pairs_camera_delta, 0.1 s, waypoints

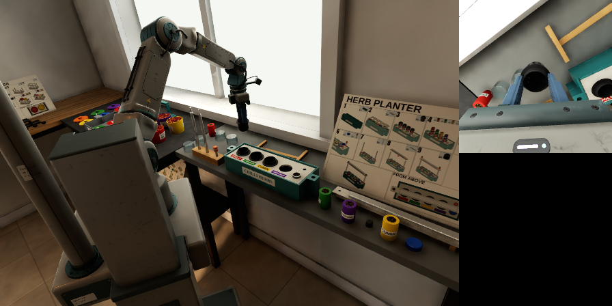R 56 -152 1225, 14 85 51, 32 45 -84, 42. Base. Camera 624, -14 -86 -50

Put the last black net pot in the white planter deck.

position x=+22 y=+20 z=-71 rotation rx=-0.3 ry=+0.9 rz=+0.6 grip=-9 | base forward=+0 left=+0 turn_left=+0.0
